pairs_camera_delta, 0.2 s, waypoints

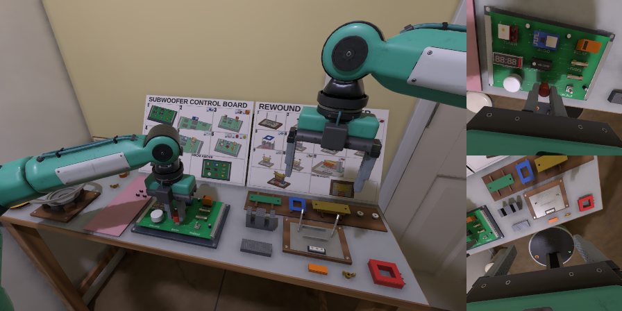R 165 38 397, 0 87 50, 92 19 -33, 110. L -149 156 566, 0 87 50, 98 10 -19, 20. Base. Camera 477, 0 -87 -50

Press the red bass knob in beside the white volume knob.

R: position x=+0 y=+0 z=+0 rotation rx=+0.1 ry=+0.0 rz=+0.0 | L: position x=+1 y=+7 z=+4 rotation rx=+0.1 ry=+0.0 rz=+0.0 grip=-20 | base forward=+0 left=+0 turn_left=+0.0
